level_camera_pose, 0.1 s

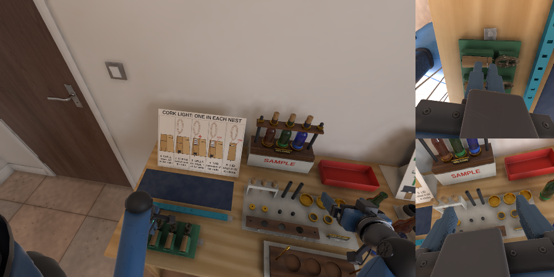R 399 564 276, 15 57 81, 98 0 -18, 94. L -211 799 278, -3 100 1, 33 0 95, 10. Base. Camera 881, 0 73 68, 100 0 0
R600641319515557581598500482094 L447700319497600501533500595010 B500500500

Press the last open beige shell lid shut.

L450698317492600506559500581050
